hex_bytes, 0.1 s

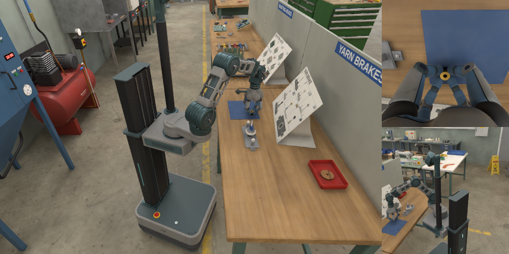R 342 793 1185, 1 100 0, 74 0 67, 22, tips 0 -21 158, 20 0 158, 0 20 158, -21 0 158. Base. Camera 827, -3 61 79, 100 4 0

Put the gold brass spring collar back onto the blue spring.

800800800800800800F8080082B7E47C18007DD8007BC7DD8468007DA800800800
